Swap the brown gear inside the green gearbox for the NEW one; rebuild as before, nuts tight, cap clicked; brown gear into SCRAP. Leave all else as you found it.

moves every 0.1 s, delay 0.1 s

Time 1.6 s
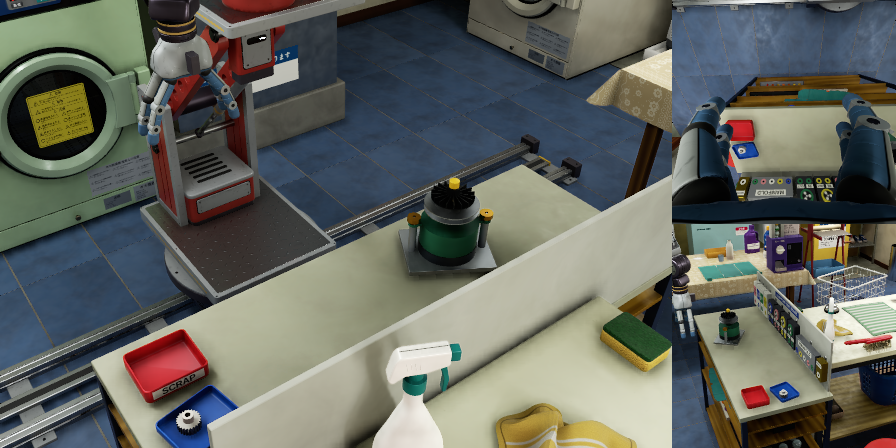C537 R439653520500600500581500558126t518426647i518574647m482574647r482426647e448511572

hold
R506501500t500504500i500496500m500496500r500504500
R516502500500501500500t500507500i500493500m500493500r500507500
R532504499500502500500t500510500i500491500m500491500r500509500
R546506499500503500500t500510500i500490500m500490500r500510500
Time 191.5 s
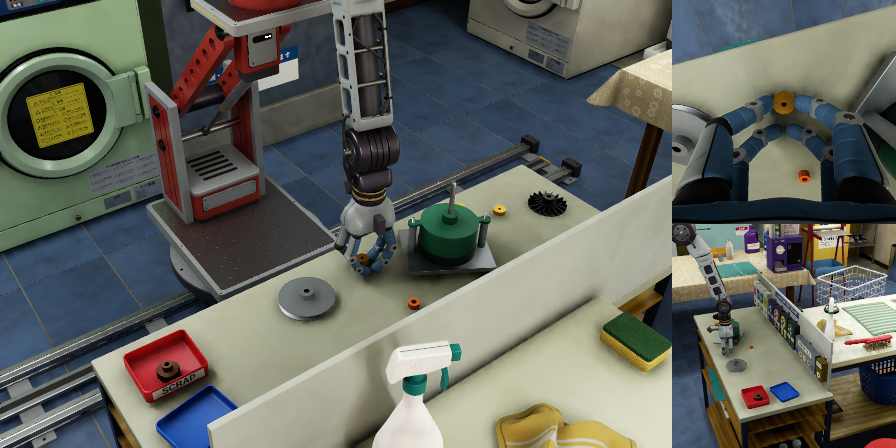C537 R514722509500600500591500541020t518482646i518519646m482509644r482491644e501572543

R500493500
R501485500
R503473500
R507463501
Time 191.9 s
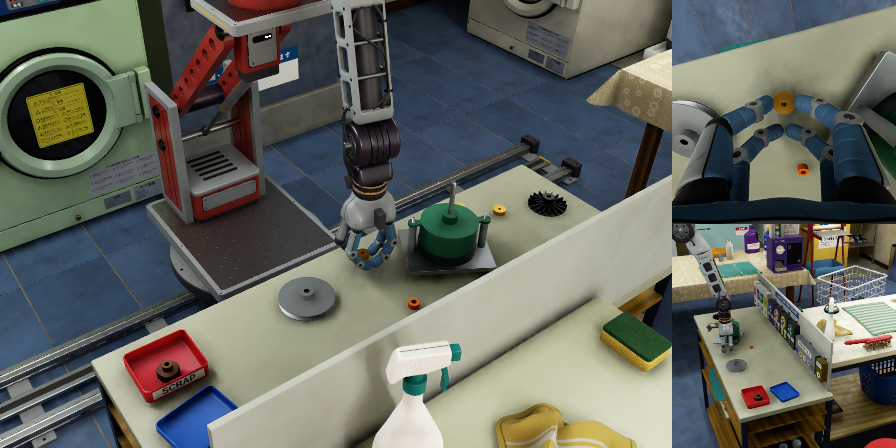C537 R515718509500600500591500541020t518482646i518519646m482509644r482492644e501569544

R518456503
R531456505
R542468507
R545482508501501500500
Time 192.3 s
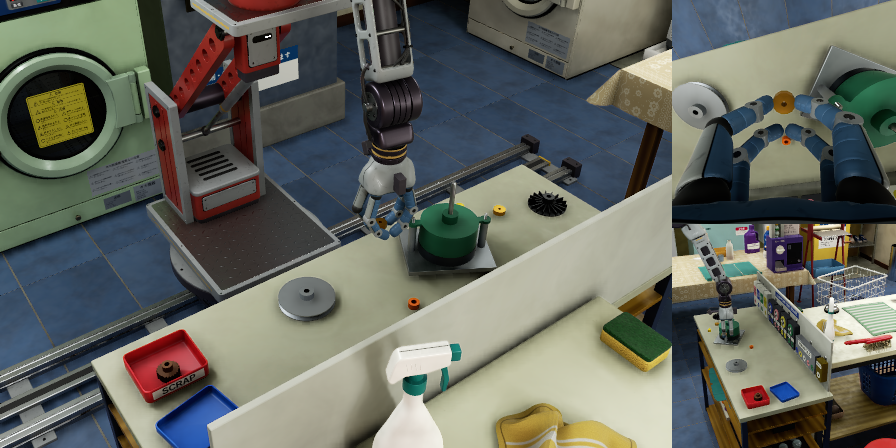C537 R524700511500600499591501541020t518482646i518519646m482509644r482492644e504555550

R538495506
R526499504
R512502502
R504501501500500499500
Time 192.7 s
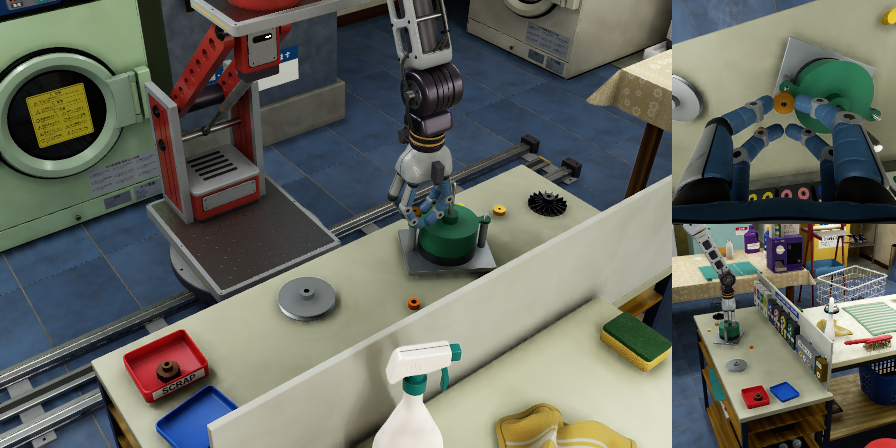C537 R538698513499600500591500541020t518482646i518519646m482509644r482492644e513554556

hold
hold
hold
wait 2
R499500501
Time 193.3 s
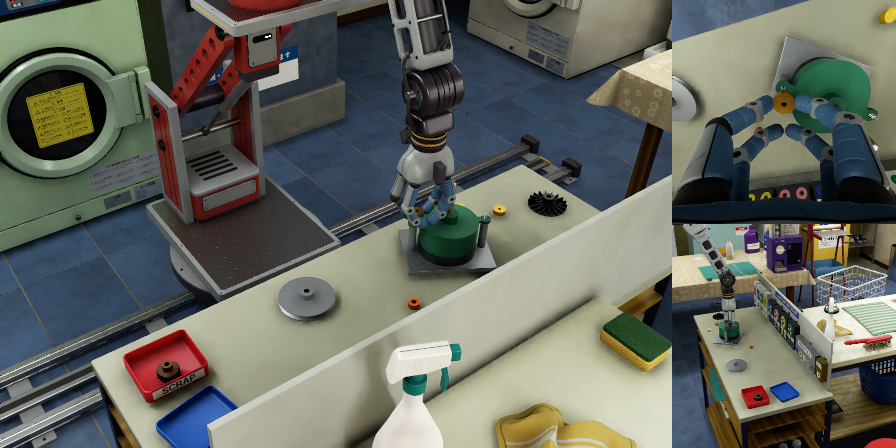C537 R539698513500600500591500541020t518482646i518519646m482509644r482492644e513554556

R498501503
R498502504
R498503504
R498504503
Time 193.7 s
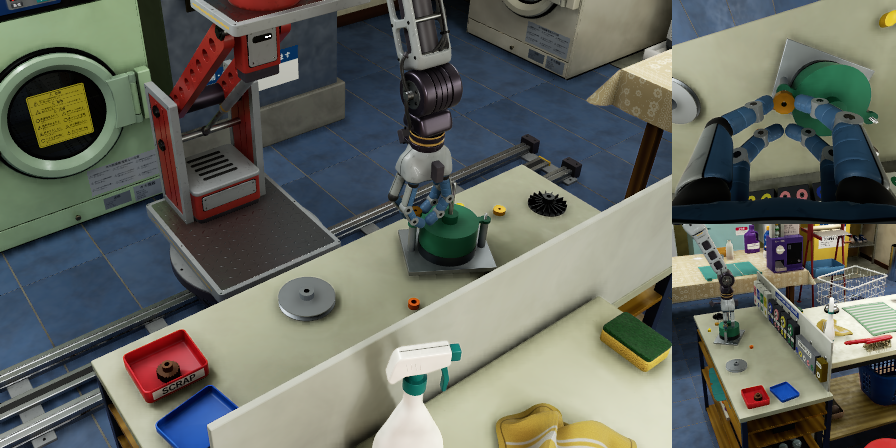C537 R538698515500600500591500541020t518482646i518519646m482509644r482492644e513554556

R499505502
R500506500
R500506500
R500505500
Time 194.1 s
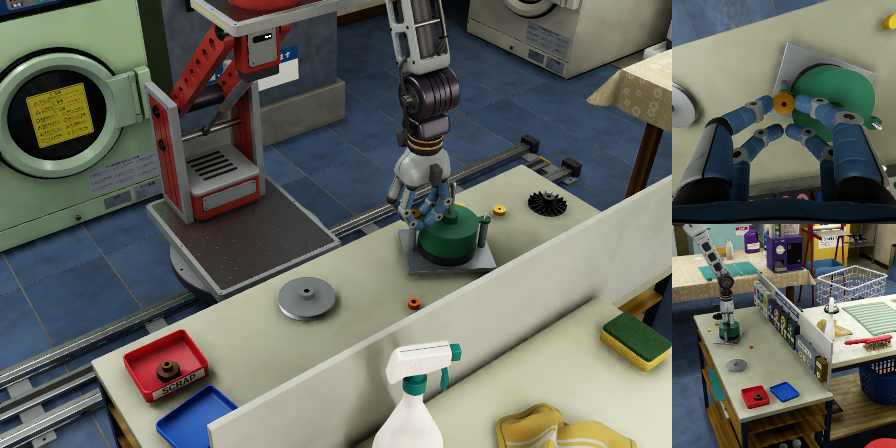C537 R538701515500600500591500541020t518482646i518519646m482509644r482492644e514555555

hold
hold
hold
R498500499500511500500t500508497i500488496m500498499r500502499
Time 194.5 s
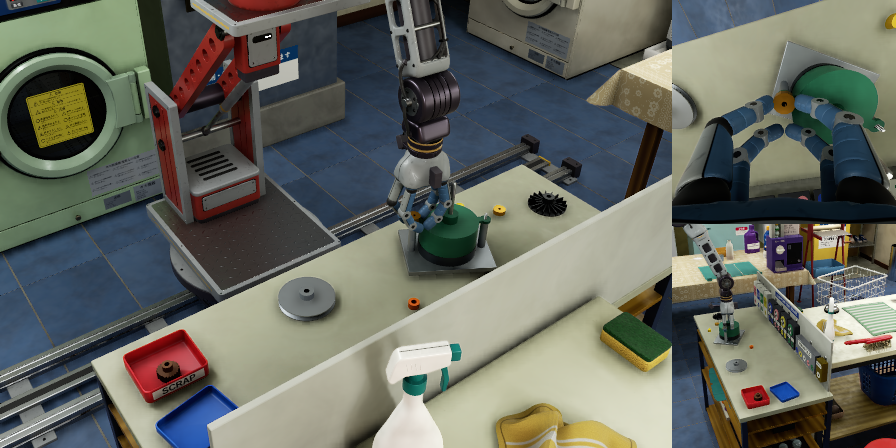C537 R538702515500600500591500541020t518482646i518519646m482509644r482492644e514556555

R496500499500525500500t500512496i500482494m500492497r500508497
R494500499500539500500t500514494i500479492m500490495r500510495
R493499500500548500500t500515495i500478492m500490496r500510496
R492499502500553500500t500515494
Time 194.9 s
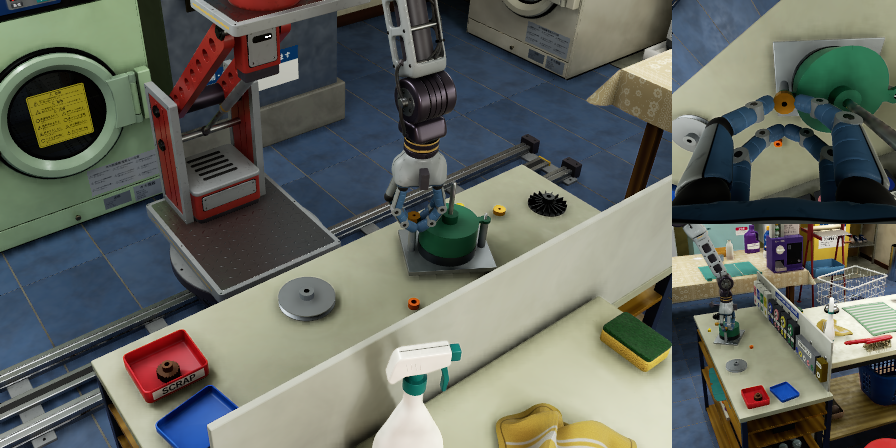C537 R536702515500600500600500499019t518483646i518519646m482506642r482494643e513556555

R492500503500554500500r500509496
R493500504501554500500
R494500505501555500500
R495500507500555500500
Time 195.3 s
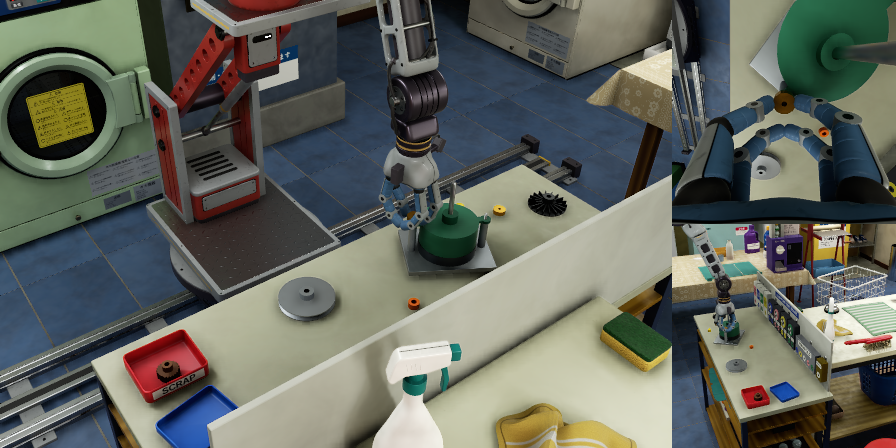C537 R533702516500600500569500428019t518483647i518518647m482506643r482494643e511555554

R497500507500554500500
R499500508500554500500
R500500508500555500500
R502500508500555500500
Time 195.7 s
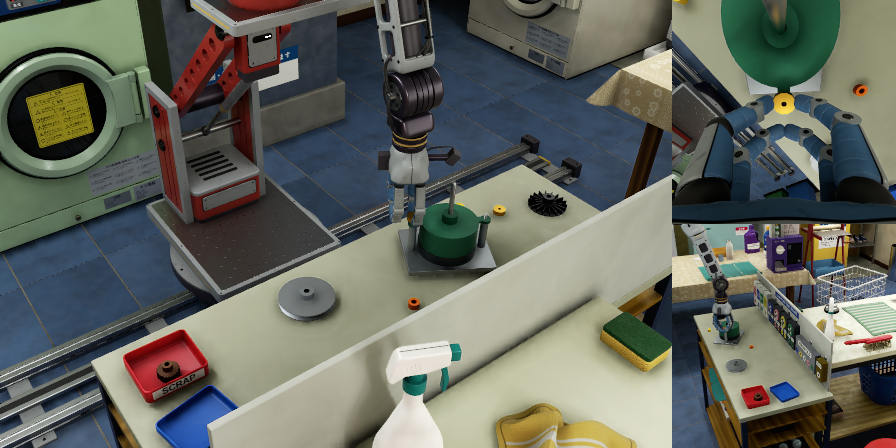C537 R532702520500600500496500400019t518483647i518518647m482506643r482494643e511553555

R503500507501554500500
R505500506501554500500
R506500505500555500500
R507500504500555501500
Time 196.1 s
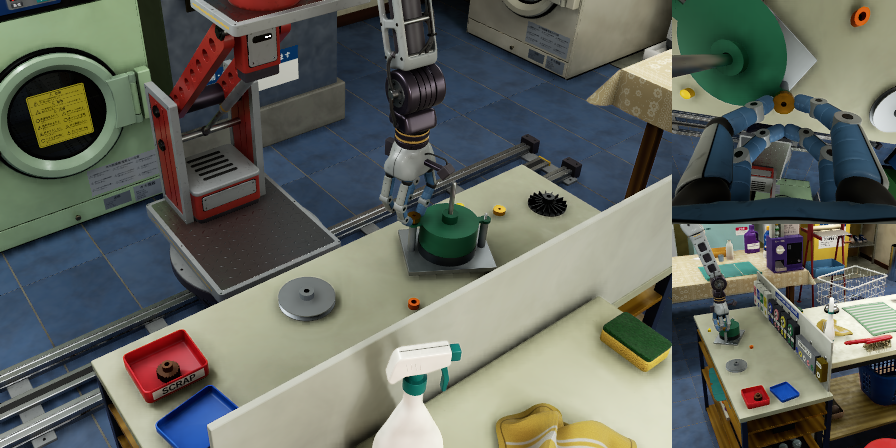C537 R533702523500600500426500433019t518483647i518518647m482506643r482494643e513553556

R508500503500554500500t500512496i500484494m500493497r500507497
R508500501500554500500t500504499i500494498m500498499r500502499
R507500500500551500500t500499500i500501500m500501500r500499500
R505500499500532500500
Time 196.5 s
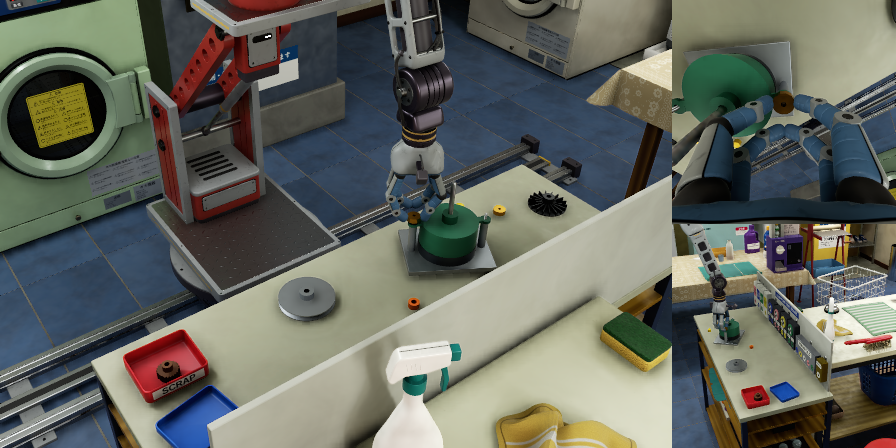C537 R536702524500600500400500506021t518482647i518519647m482506643r482494643e515553557

R501500500500508500500m500501500r500499500
R496500500500478500500t500499500i500501500m500501500
R492500500500455500500t500497500i500502500m500503500r500497500
R491500499500445500500t500494499i500505499m500509501r500491501
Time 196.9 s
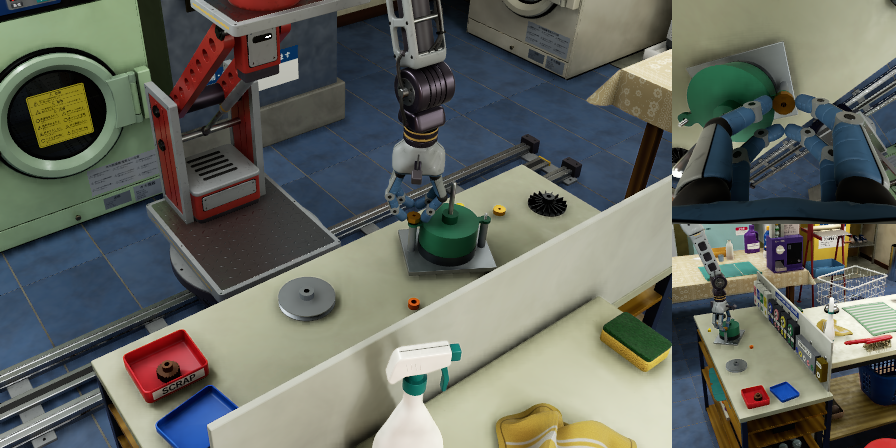C537 R536702524500600500400500502024t518480647i518520647m482508643r482492644e515553557

R492500498500443500500t500494499i500503499m500511502r500488502
R493500496500442500500t500498500i500501500m500511503r500489503
R493500494500442500500t500501500r500493502
R495500492500443500500t500503500m500504501r500496501
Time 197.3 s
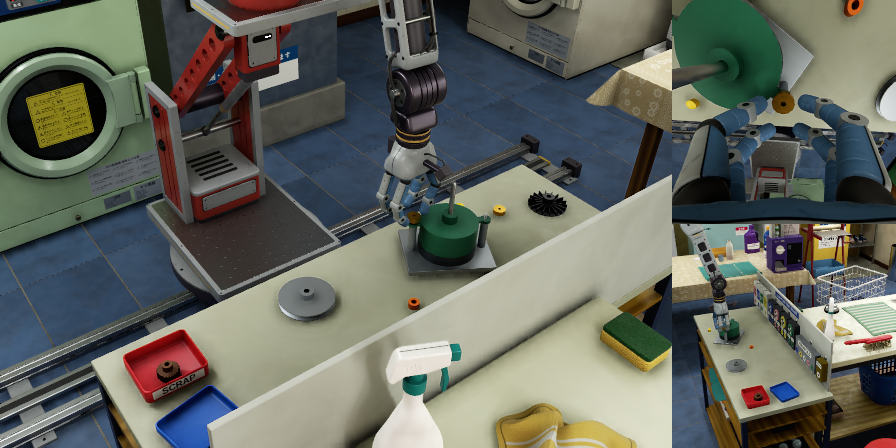C537 R533702523500600500432500427033t518475646i518523646m482519646r482480646e513552556

R497500492500443500500
R499500492500442500500m500502500
R500500492500442500500r500499500
R502500491500443500500
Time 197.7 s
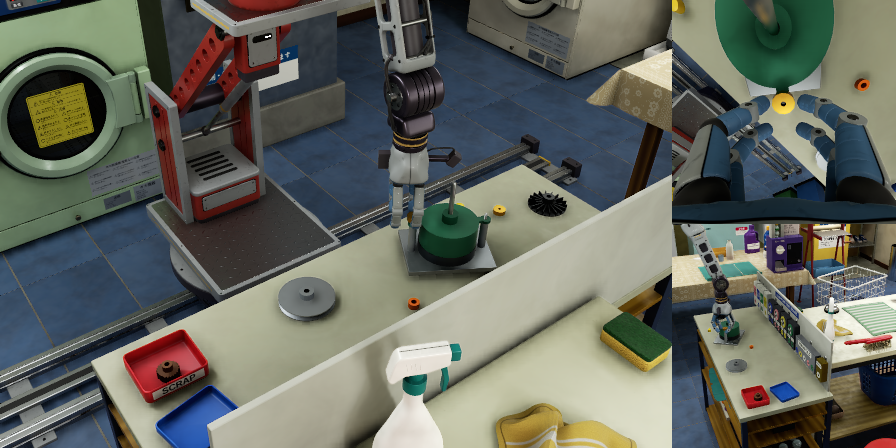C537 R532702519500600500510500401030t518477646i518523647m482522646r482478646e512553555

R503500492500443500500
R505500493500443500500
R507500495500442500500
R508500496500442500500
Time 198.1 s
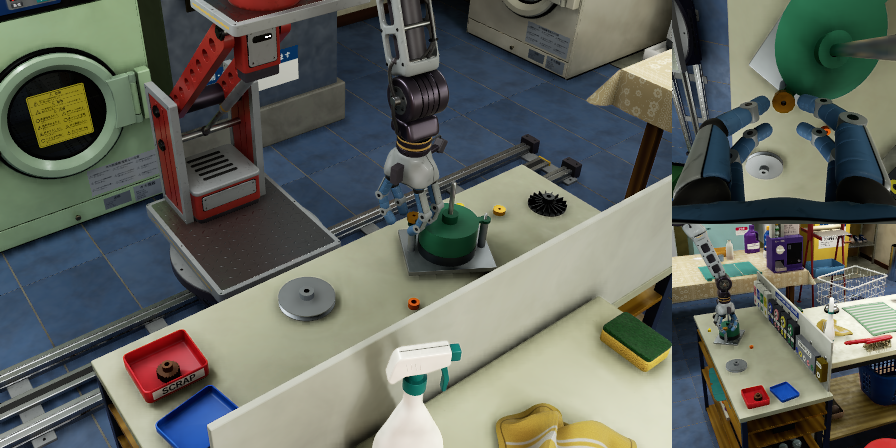C537 R533702516500600500581500441030t518477646i518523647m482523646r482477646e512555554

R508499497500443500500t500501500i500498500m500499500r500501500
R509500500500443500500t500504500i500495500m500496500r500505500
R509500502500447500500t500504500i500495500
R505500501500466500500t500504500i500495500m500496500r500505500
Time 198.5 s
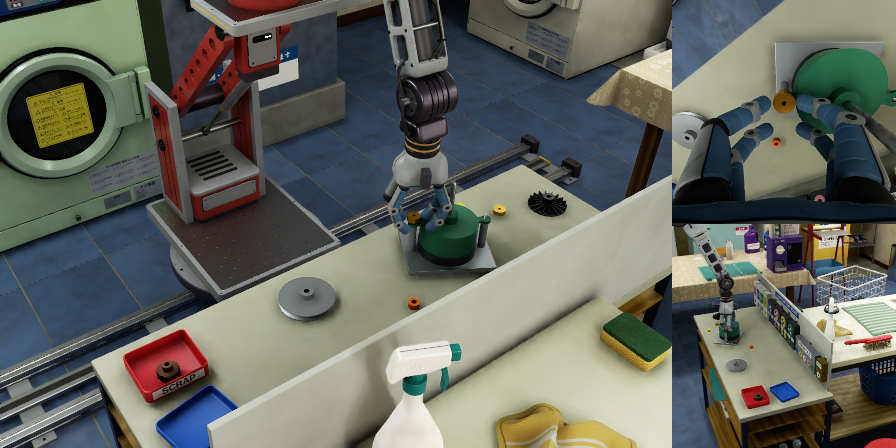C537 R537702515500600500598500521025t518480646i518520647m482521646r482480647e513556555

R501500500500492500500t500499500i500495500m500496500r500505500
R496500499500522500500t500499500i500499499m500496500
R493500499500545500500m500496500
R491500499500556500500t500506498i500491497m500495498r500506498
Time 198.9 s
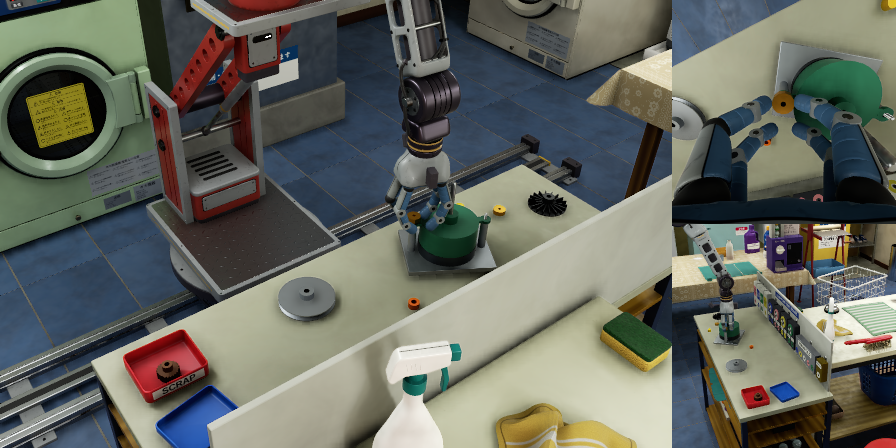C537 R537702515500600500598500518024t518479647i518519647m482516646r482485647e514556555

R491500501500557500500t500512496i500482494m500488495r500513494
R492500503500557500500t500515495i500477491m500484493r500517492
R492500505500558500500
R493500506500558500500i500478491
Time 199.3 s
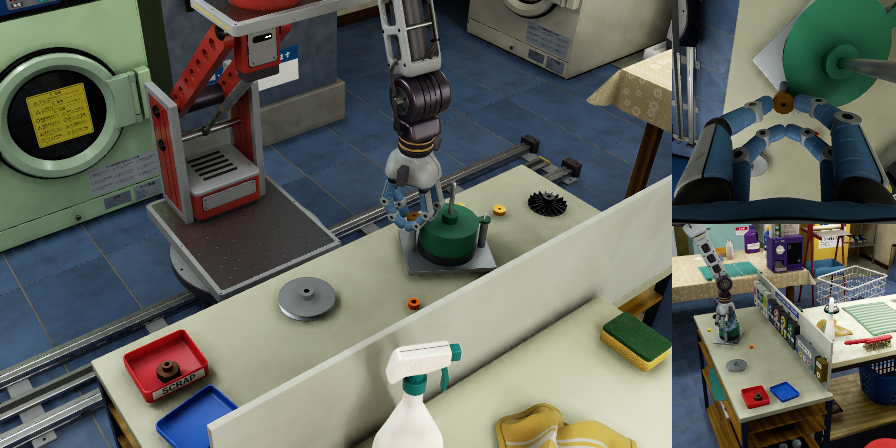C537 R533702516500600500579500439020t518482646i518518647m482507643r482495642e512555554

R495500507500557500500
R497500508500557500500
R499500509500557500500
R500500509500557500500
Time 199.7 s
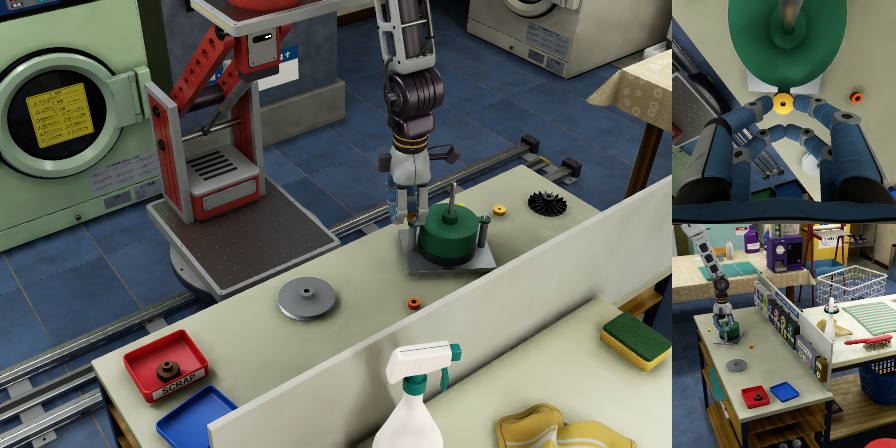C537 R532702519500600500506500400019t518482646i518517646m482507643r482495642e511554555

R502500508500558500500
R504500508500558500500
R506500507500557500500
R507500505500557500500
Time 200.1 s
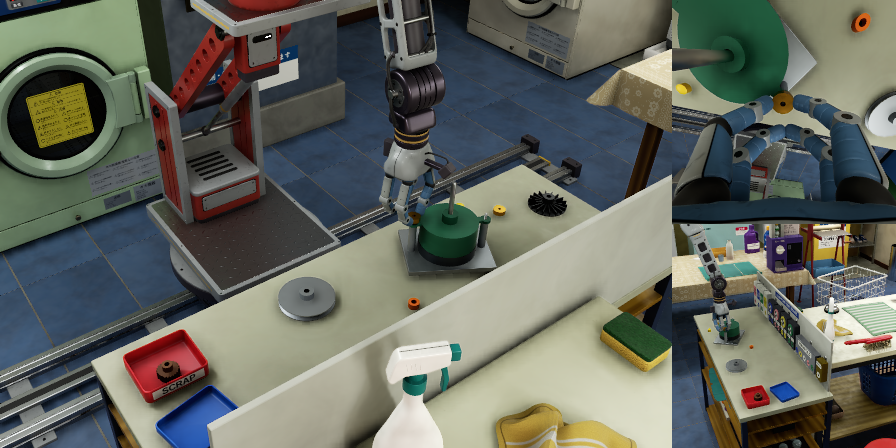C537 R533702523500600500429500429019t518482646i518517646m482507643r482495642e513552556

R508500503500558500500t500511496i500484494m500494497r500506497
R509500502500558500500t500504499i500494498m500498499r500502499
R508500500500554500500t500499500i500501500m500501500r500499500
R505500500500534500500
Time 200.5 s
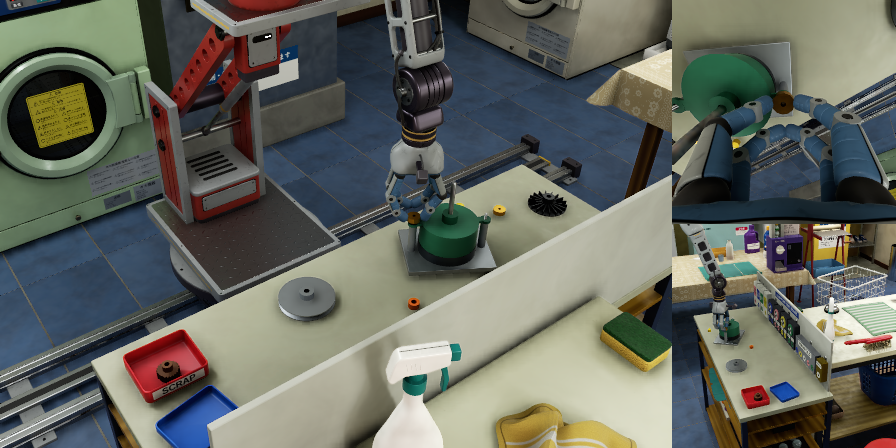C537 R536702524500600500400500506021t518481647i518518647m482507643r482495642e515553557

Rt500499500m500501500r500499500
R500500500501502500500t500499500i500500499m500501500r500499500
Rt500497500i500502500m500503500r500497500
R500500500500500500500t500496500i500504500m500504500r500496500
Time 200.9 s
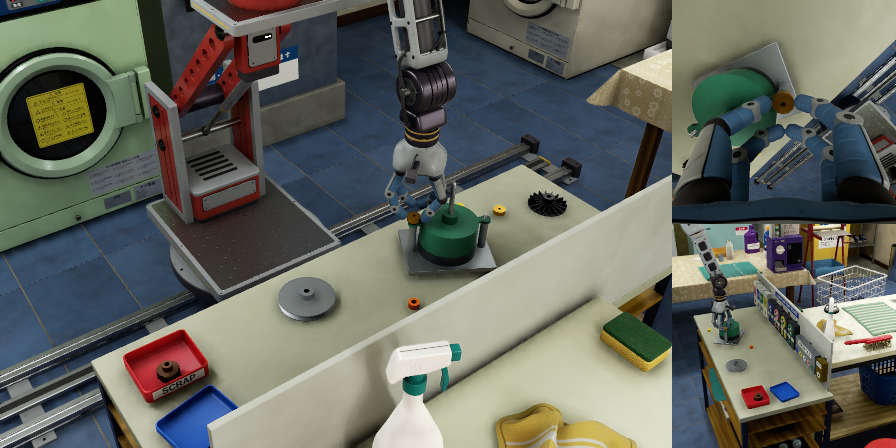C537 R537702524500600500403500526024t518479647i518519647m482509643r482493643e516553558

Rm500503500
Rt500499500i500502500m500508502r500491502
Rt500501500m500509503r500490503
Rm500508503r500490503
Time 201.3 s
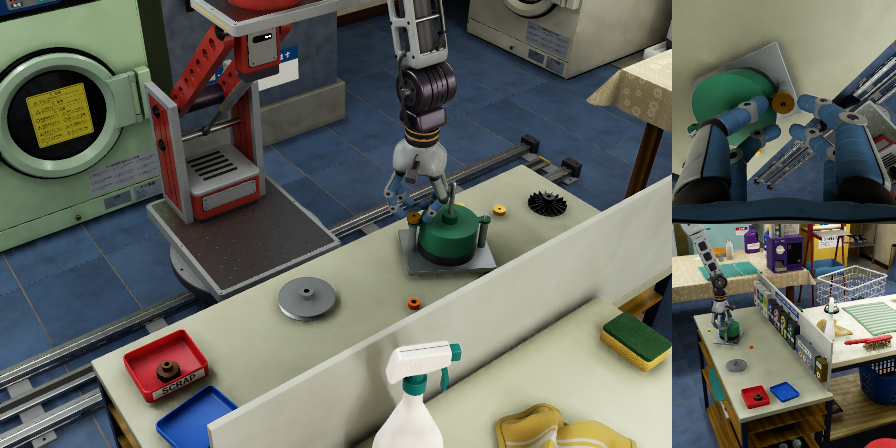C537 R537702524500600500403500526031t518476647i518523647m482515644r482486644e516553558

R499500500500495500500m500505502
R496500500500475500500m500503501r500496501
R493500500500455500500
R492500499500445500500
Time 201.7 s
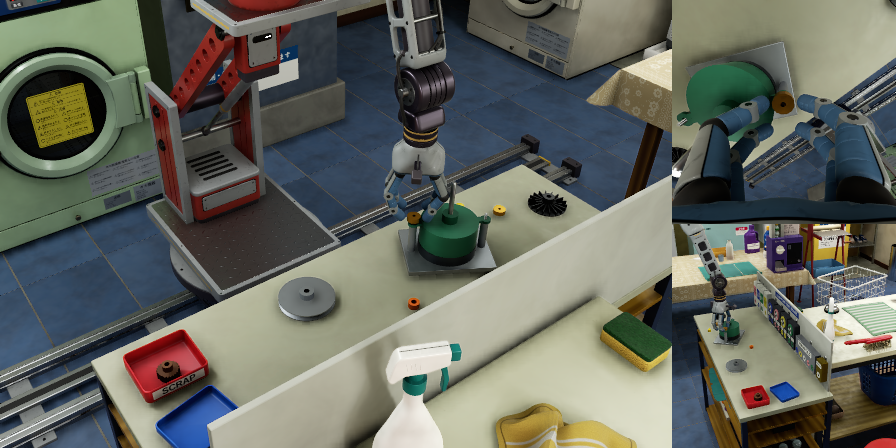C537 R536702524500600500400500502030t518477647i518523647m482522646r482478646e515553557

R492500498500443500500m500501500
R492500495500443500500
R493500494500443500500
R495500493500442500500
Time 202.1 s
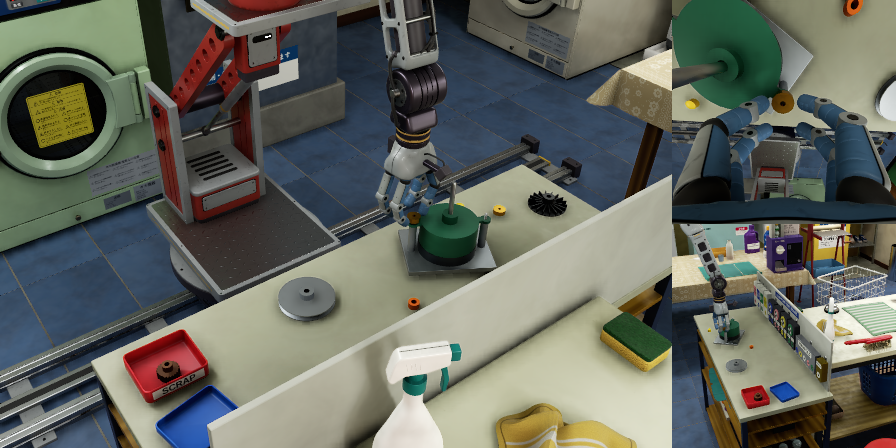C537 R533702522500600500432500427030t518477647i518523647m482523646r482478646e513552556

R497500492500442500500
R499500491500443500500
R500500491500443500500
R502500492500442500500
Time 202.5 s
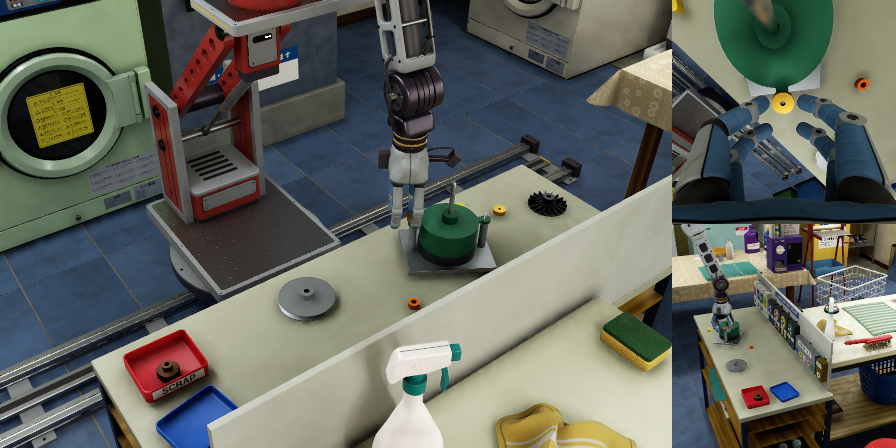C537 R532702519500600500510500400030t518477647i518523647m482523646r482478646e512553555

R504501493500442500500
R506500493500443500500
R506500494500443500500
R507500496500443500500
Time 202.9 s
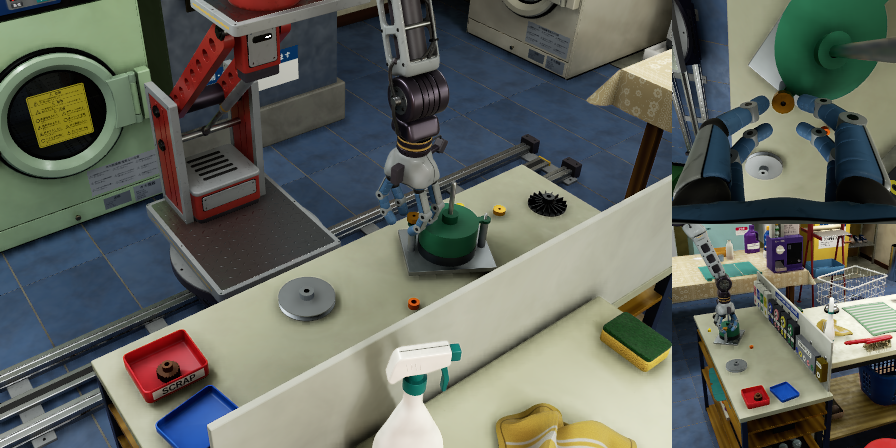C537 R534702516500600500581500441030t518477647i518523647m482523646r482478646e512555554

R509500498500443500500t500502500i500498500m500499500r500500501
R509500500500442500500t500506500i500495500m500495500r500504501
R508500501500446500500i500495500
R505500501500467500500t500506500i500495500m500495500r500506500
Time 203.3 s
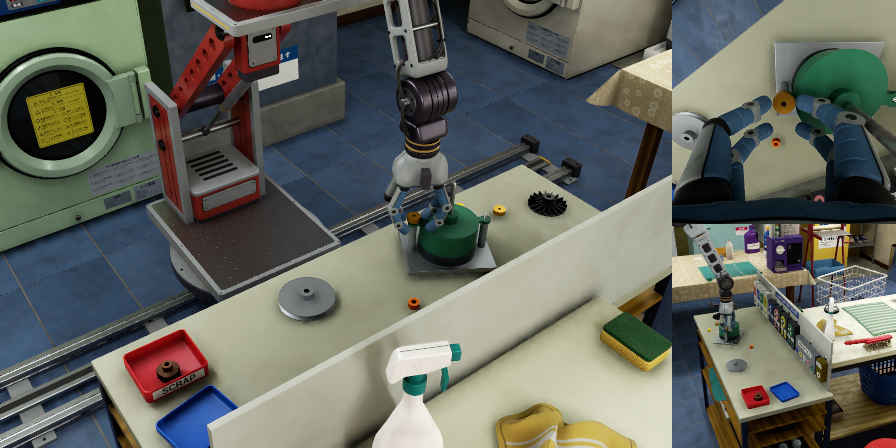C537 R537702515500600500598500522024t518480647i518521647m482520646r482479647e513556555

R501500500500492500500t500501499i500500499m500495500r500506499
R497500499500522500500t500505498i500494498m500496499r500505498
R493500499500545500500t500510496i500486495m500490496r500511495
R491500500500556500500t500515494i500479492m500484493r500516493
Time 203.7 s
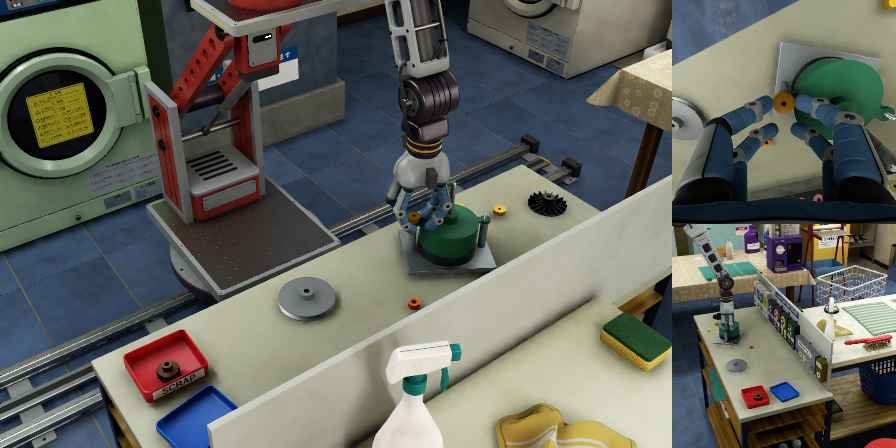C537 R537702515500600500598500518022t518481647i518519647m482515646r482486646e514556555

R491500501500557500500t500515494i500479491m500486493
R492500503500557500500t500515494i500478491r500509496
R493499505500558500500i500479492m500492497
R494499506500558500500
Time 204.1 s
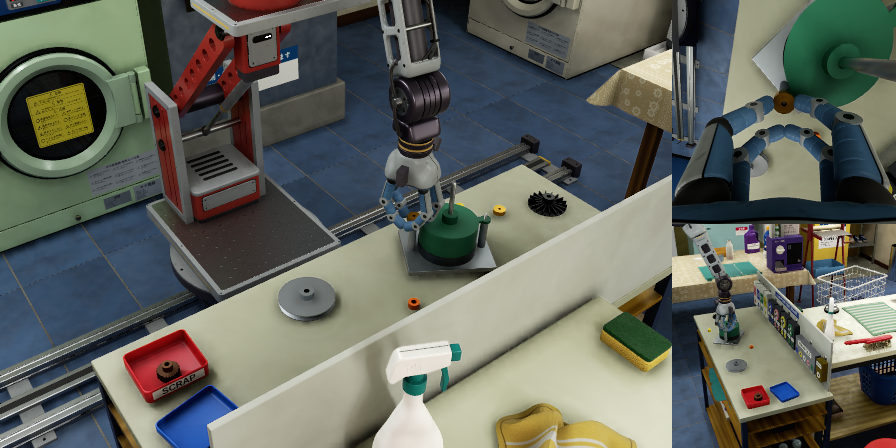C537 R533702516500600500579500439020t518483646i518518646m482506642r482494642e512555554

R496500507500557500500
R497500508500557500500
R499500508500558500500
R501500508500558500500
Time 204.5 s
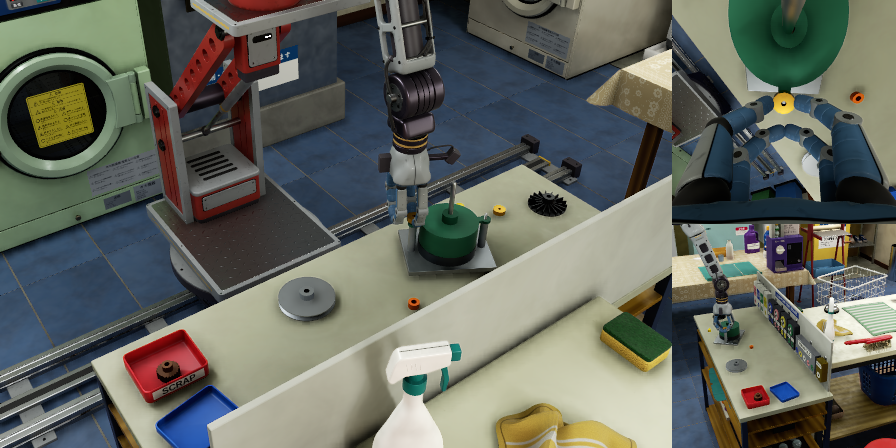C537 R532702519500600500506500400019t518483646i518518646m482506643r482494642e511554555

R503500508500558500500
R504500507500557500500
R506500506500557500500
R507500505500558500500
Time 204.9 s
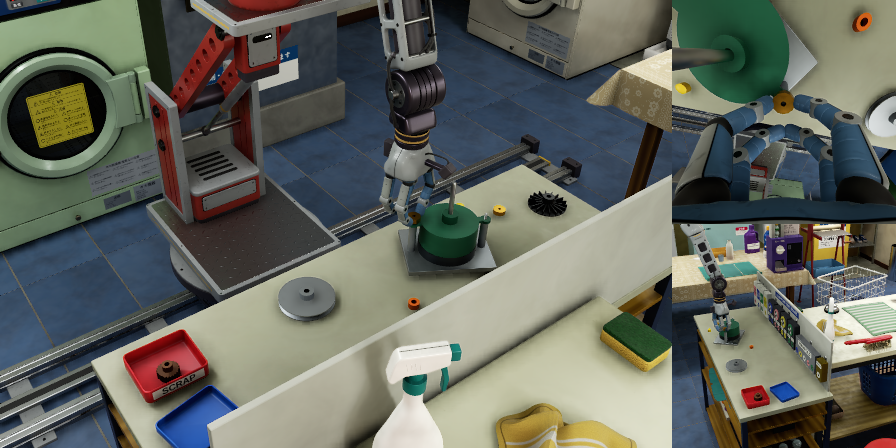C537 R533702523500600500430500429019t518482647i518518646m482506643r482494642e513553556

R508500503500558500500t500512496i500485495m500494498r500506498
R508500501500558500500t500504499i500495498m500498499r500502499
R508500500500554500500t500499500i500500499m500501500r500500499
R505500500500533500500i500501500r500499500
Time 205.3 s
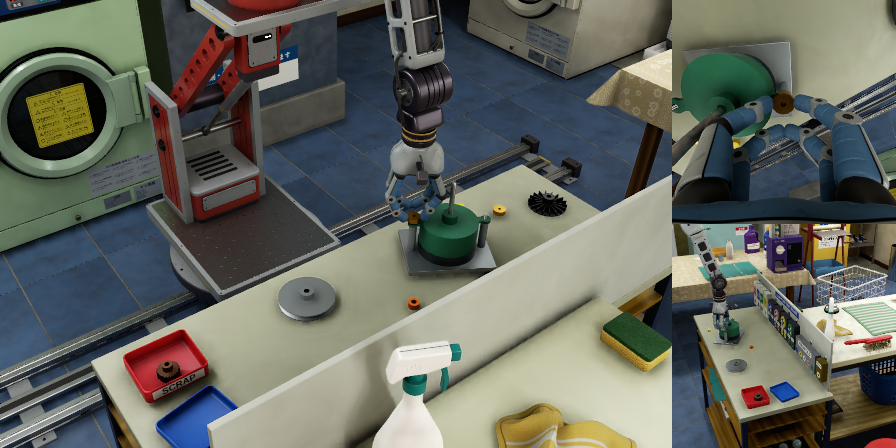C537 R536702524500600500400500506021t518481647i518518647m482507643r482494642e515553557

R501500500500508500500m500501500
R496500500500478500500t500499500i500501500m500501500r500499500
R493500500500455500500t500497500i500502500m500503500r500497500
R491500499500445500500t500495499i500504499m500509501r500491501
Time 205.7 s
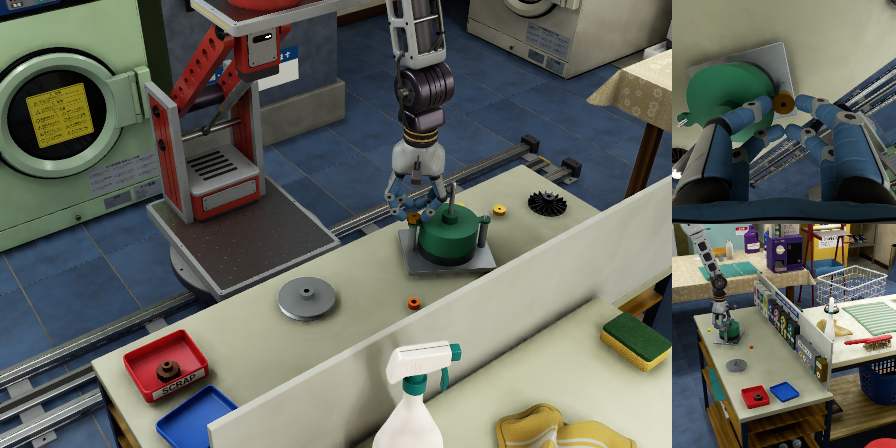C537 R536702524500600500400500502024t518480647i518520647m482508643r482492642e515553557

R492500498500443500500t500497499i500503500m500511502r500489503
R492500495500442500500t501500500i500501500m500510503r500489503
R493500494500442500500m500507502
R495500493500443500500r500495501
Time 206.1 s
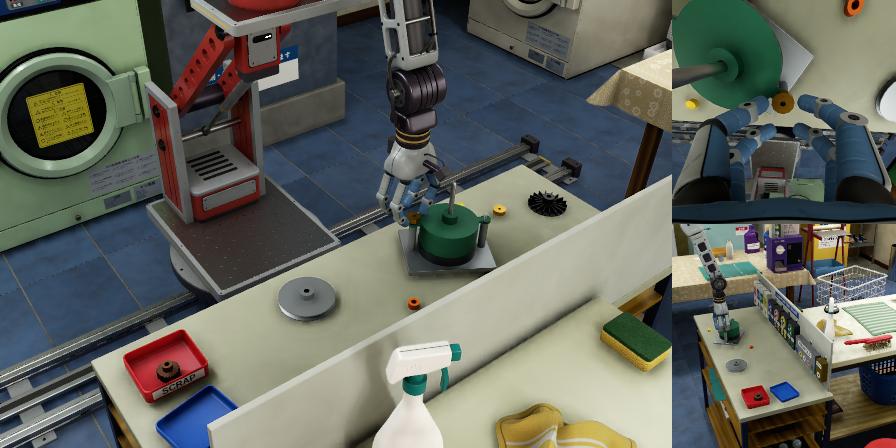C537 R533702522500600500432500427030t518477647i518523646m482519646r482481645e513553556

R497500492500443500500r500497501
R499500491500442500500m500502501
R500500491500442500500
R502500492500443500500
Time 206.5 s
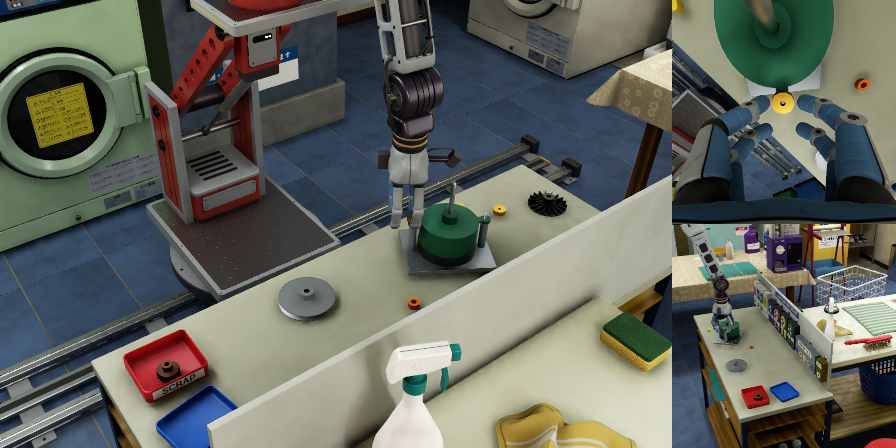C537 R532702519500600500510500401029t519477647i518523646m482522647r482478646e512553555

R503500493500443500500
R506500493500443500500
R507500494500442500500
R508500496500442500500
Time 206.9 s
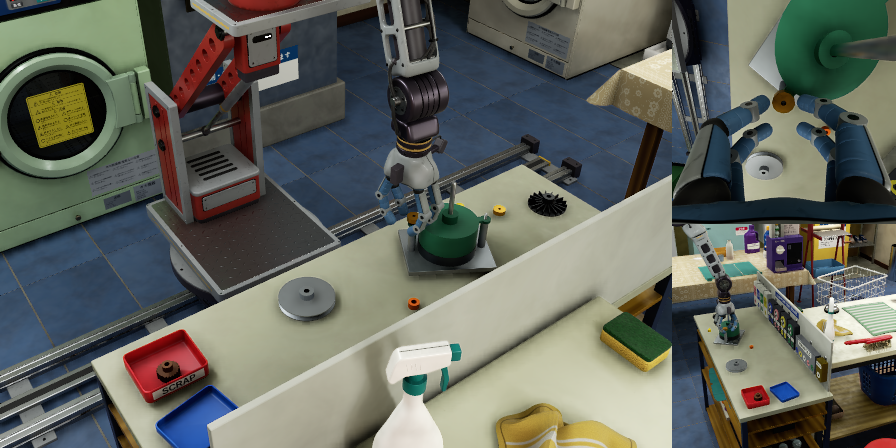C537 R533702516500600500581500441029t519477647i518523646m482523647r482477646e512555554

R508500498500443500500t500502500i500499501m500498500r500501501
R509500500500443500500t500506500i500496501m500494500r500504501
R508500501500446500500i500495500r500505500
R505500501500466500500t500506500i500494500m500494500r500506500
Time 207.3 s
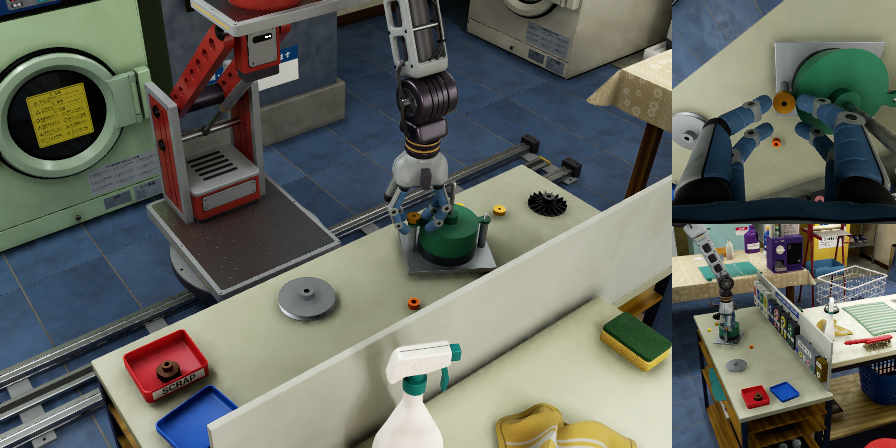C537 R537702515500600500598500522024t519481647i518521647m482520647r482479647e513556555

R502500500t500503499i500495499m500497499r500504499
R501500500500498500500t500508497i500488496m500490496r500510496
Rt499513494i500481492m500484493r500516493
Rt499515494i500479491m500484493r500516493
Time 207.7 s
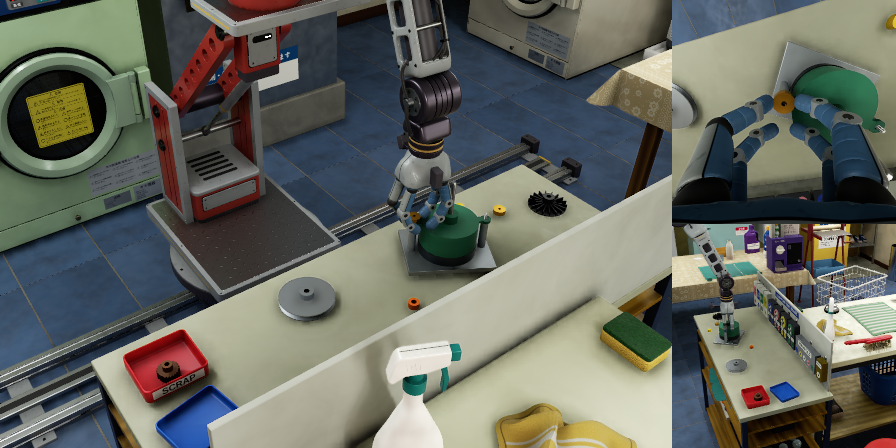C537 R538702515499600500591500541021t519482647i518519647m482512645r482488645e514556555

Rt500516493i500478491m500488495r500512495
R500500500500501499500t500516494m500492497r500508497
R499500499500505499500
R496500499500524500500m500492496
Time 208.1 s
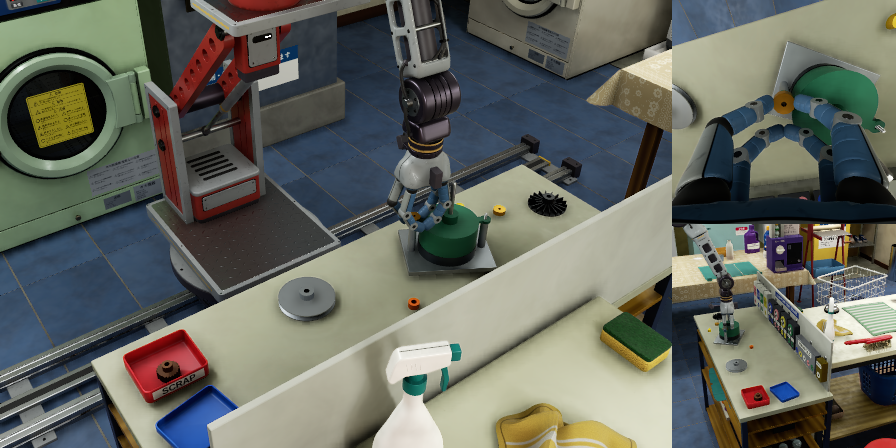C537 R538702515500600500592500540020t519483647i518518647m482506643r482494643e514556555

R493500499500545500500
R492500500500555500500
R492500501500557500500
R492500503500558500500
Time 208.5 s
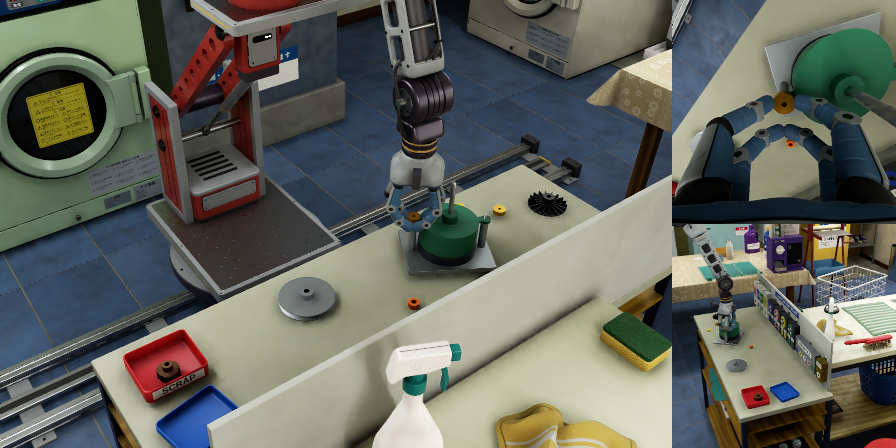C537 R535702515500600500597500477020t518483647i518518647m482506643r482494643e513556554

R493500504500558500500
R494500505500558500500
R495500507500557500500
R497500508500557500500
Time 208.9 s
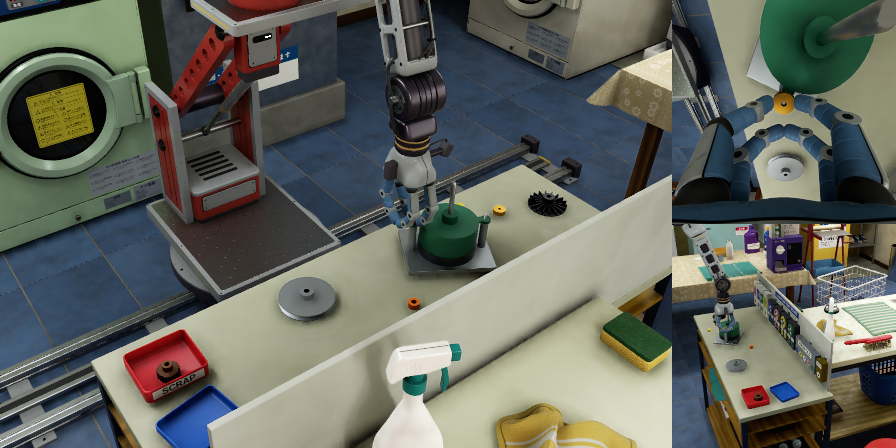C537 R532702518500600500547500412020t518482647i518518647m482506643r482494643e511554554

R499500508500558500500
R501500508500558500500
R502500508500558500500
R504500507500558500500
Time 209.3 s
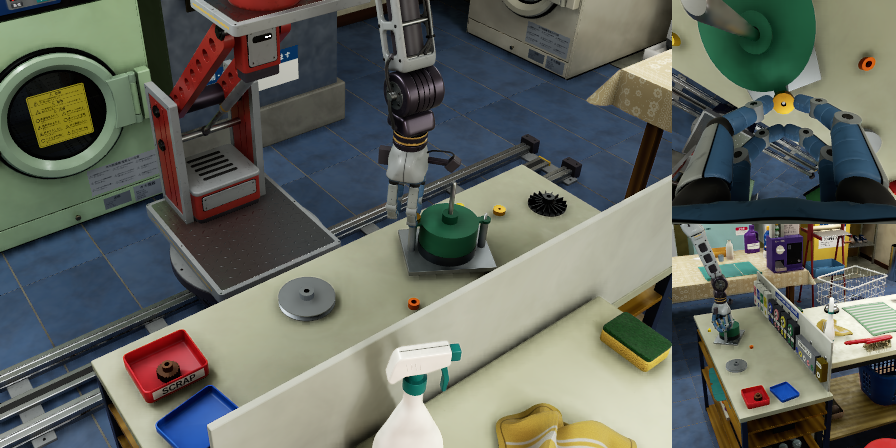C537 R532702521500600500465500406020t518482647i518518647m482506643r482494643e512553555

R505500506500557500500
R507500505500557500500
R508500503500558500500t500512495i500484494m500494497r500506497
R508500502500558500500t500504498i500495498m500498499r500502499
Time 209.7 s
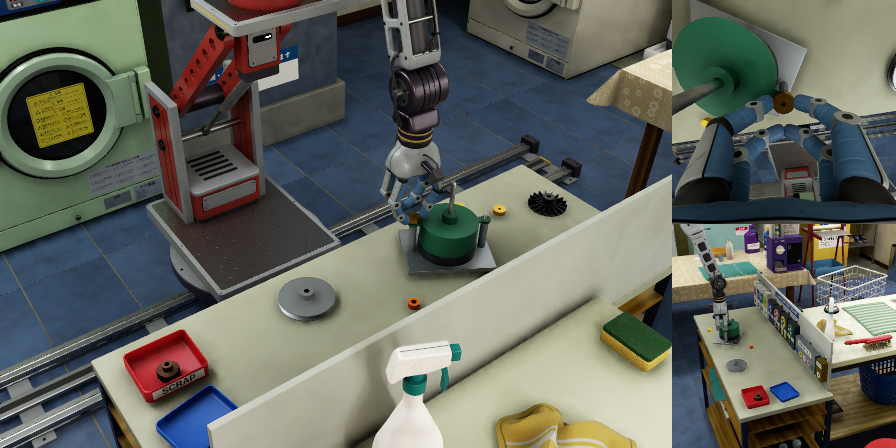C537 R535702524500600500407500464020t518482647i518518647m482506643r482494643e514553557

R507500501500554500500t500499500i500501500m500501500r500499500
R505500500500534500500
R501500500500508500500i500501500m500501500r500499500
R496500501500478500500t500499500m500501500r500499500
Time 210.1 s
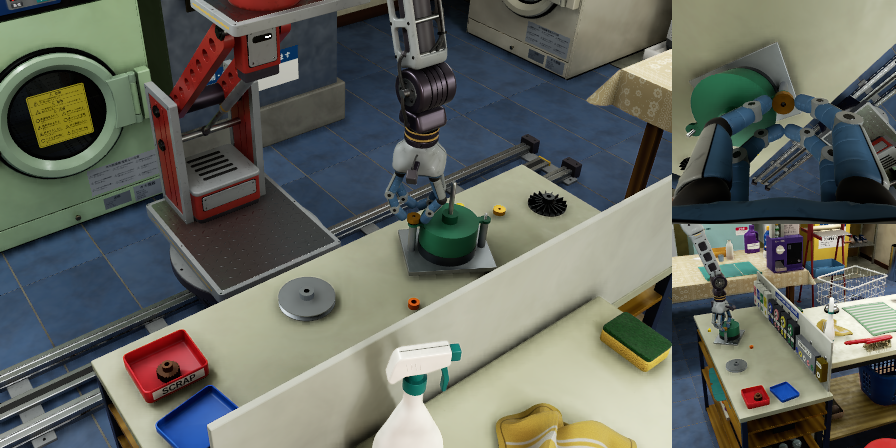C537 R537702524500600500403500525023t518480647i518520647m482507643r482492643e516553558

R493500500500455500500t500497500i500503500m500503500r500497500
R492500499500444500500t500495499i500505499m500509501r500491501
R492500497500443500500t500497500i500503500m500512503r500489503
R492500495500443500500t500500499m500511503r500490503
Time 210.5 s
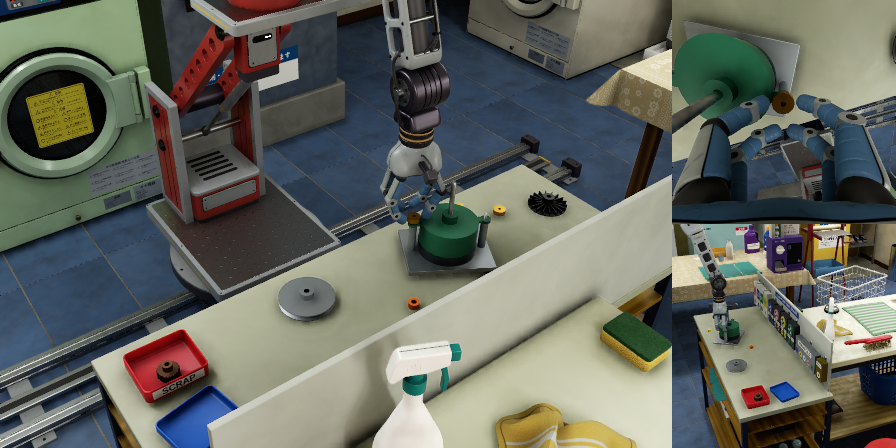C537 R534702524500600500408500461030t518476647i518523646m482513643r482487644e514553557

R493500494500442500500t500501500m500507502r500493502
R495500493500442500500m500504501r500496501
R497500492500443500500
R499500491500443500500
